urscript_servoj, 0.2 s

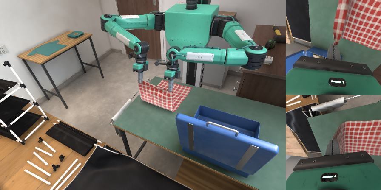R joints 105 36 -107 111 -97 74 -14, 583 -128 959, 27 0 -96, -96 0 -27, 3. L joints 91 30 -89 109 75 -88 -11, 581 80 958, 27 1 -96, -96 -1 -27, 2. Torso joints 591. Base. Camera 1303 418 1610, -61 -46 -65, -52 85 -11
servoj([1.8355, 0.6278, -1.8637, 1.9436, -1.6936, 1.2912, -0.2383]) # right
rq_move(249) # right
servoj([1.5834, 0.5315, -1.5597, 1.8984, 1.3076, -1.5411, -0.1900]) # left
rq_move(250) # left
set_torso([0.591])
set_base([0.000, 0.000, 0.0000])

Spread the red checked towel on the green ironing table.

servoj([1.8737, 0.6499, -1.8524, 2.0369, -1.7099, 1.3114, -0.1673]) # right
rq_move(242) # right
servoj([1.6188, 0.5490, -1.5568, 1.9902, 1.3080, -1.5647, -0.1191]) # left
rq_move(255) # left
set_torso([0.587])
set_base([0.000, 0.000, 0.0004])
